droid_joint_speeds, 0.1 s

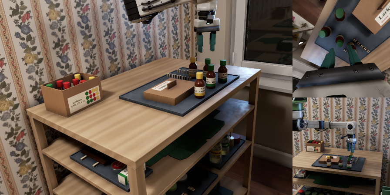R joints 0 78 87 97 -78 -95 -55, 631 -361 150, 0 1 -100, 65 76 1, 42. Torso joints 431. Base. Camera 50 644 412, 64 -67 -38, -74 -66 -8

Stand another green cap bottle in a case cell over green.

[0.03, -0.11, 0.07, -0.07, 0.12, 0.07, 0.03, 0.56, 0.000, 0.000, 0.000, 0.00]
